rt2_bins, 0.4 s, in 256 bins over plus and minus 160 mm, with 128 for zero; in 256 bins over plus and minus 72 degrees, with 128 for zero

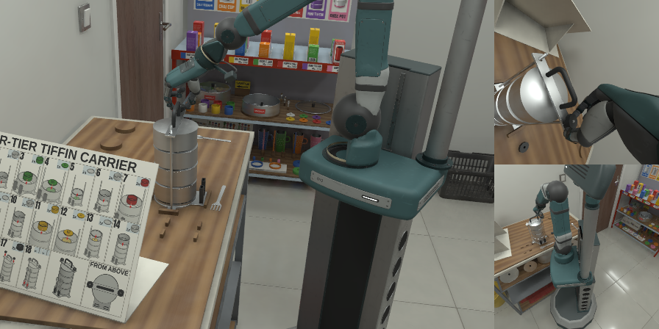R 238 -410 1149, -23 -27 -94, 76 -65 0, 13, tips 15 27 124, 15 66 125, 6 43 74. Base. Camera 1176 459 1620, -74 -51 -45, -59 80 6

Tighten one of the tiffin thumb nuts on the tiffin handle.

0 127 127 128 153 106 81 255 129 131 127 128 125 127 128 128 125 128 128 128
